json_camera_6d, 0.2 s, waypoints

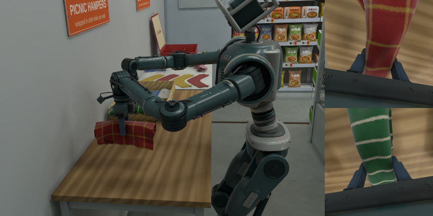R -140 2 1632, 4 95 32, 13 -33 94, 54. L -151 86 1383, 4 94 34, 14 -34 93, 49. Base. Camera 706, -4 -94 -34
{"right": {"position": [-0.140, 0.002, 1.632], "rotation": [-0.991, -0.007, 0.136, 0.131, -0.325, 0.937], "gripper": 0.054}, "left": {"position": [-0.151, 0.086, 1.383], "rotation": [-0.990, -0.007, 0.143, 0.137, -0.338, 0.931], "gripper": 0.049}, "base": [0.000, 0.000, 0.000]}

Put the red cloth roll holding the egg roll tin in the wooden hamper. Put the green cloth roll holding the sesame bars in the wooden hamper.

{"right": {"position": [-0.140, 0.002, 1.632], "rotation": [-0.991, -0.008, 0.136, 0.131, -0.325, 0.937], "gripper": 0.051}, "left": {"position": [-0.151, 0.085, 1.383], "rotation": [-0.990, -0.008, 0.143, 0.137, -0.338, 0.931], "gripper": 0.046}, "base": [0.000, -0.004, 0.000]}
